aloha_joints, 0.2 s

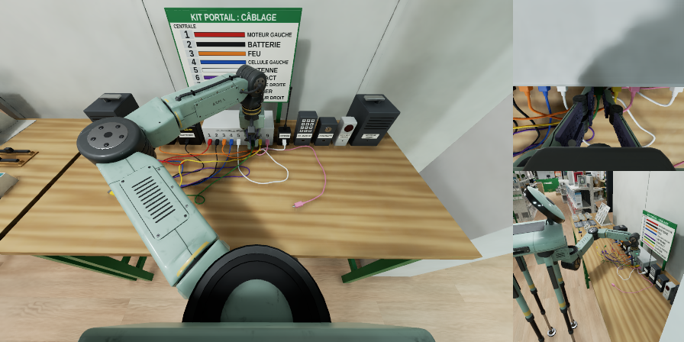R joints -52 103 87 98 -100 -88 -46, 760 16 49, 8 0 -100, -1 -100 0, 14. Torso joints 580. Base. Head 0 50. Camera 232 0 505, 64 0 -77, 0 -100 0
[-0.908, 1.794, 1.521, 1.716, -1.744, -1.530, -0.809, 0.11, 0.580, 0.000, 0.000, 0.000, 0.001, 0.878]

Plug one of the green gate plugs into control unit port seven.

[-0.891, 1.789, 1.525, 1.685, -1.735, -1.529, -0.797, 0.00, 0.580, 0.000, 0.000, 0.000, 0.001, 0.878]
